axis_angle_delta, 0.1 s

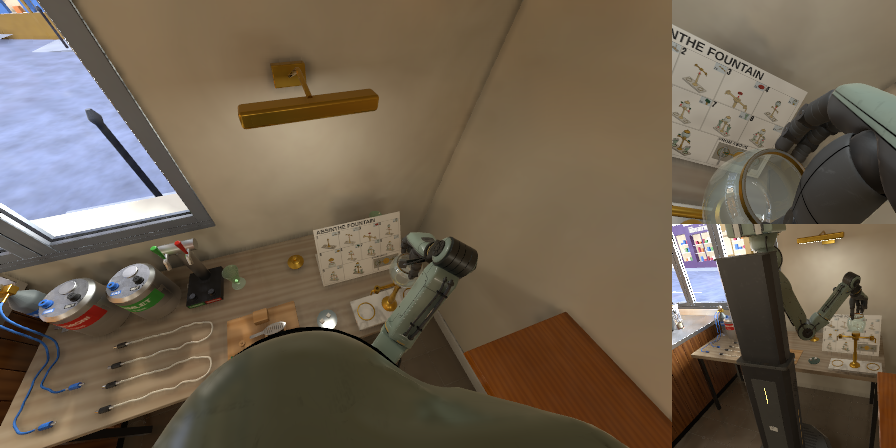R 391 -373 395, 0 0 -100, 93 -36 0, 76, tips 20 7 149, 31 102 150, 8 103 150, -13 49 80. Base. Head -18 50. Camera 103 -24 1042, 61 -20 -77, -31 -95 0

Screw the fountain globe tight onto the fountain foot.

position: 0.0 0.0 0.0; gripper: 5.8; thumb: 0.0 1.4 0.0; index: -0.1 -1.0 0.0; middle: 0.0 -1.0 -0.1; ring: 0.0 0.0 -0.4
base: 0.0 0.0 0.0
head: -0.1 0.1
